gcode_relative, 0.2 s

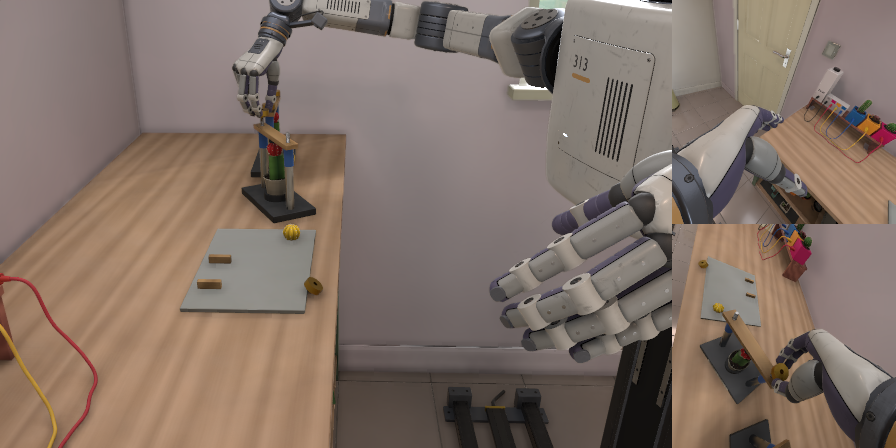R 482 -589 188, 0 0 -100, 77 64 0, 22, tips 14 28 124, 24 65 125, 6 65 125, -10 43 56, -22 42 51. L 431 367 325, 53 -58 -62, -73 -68 1, 96, tips 15 12 123, 21 -106 124, 4 -106 125, -13 -107 122, -28 -104 102. Base. Camera 650 684 513, -22 -88 -42, -97 25 0

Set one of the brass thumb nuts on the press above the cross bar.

T1 G91 G1 X-0.1 Y-0.3 Z-3.6 A0.0 B0.0 C0.0 S7.7
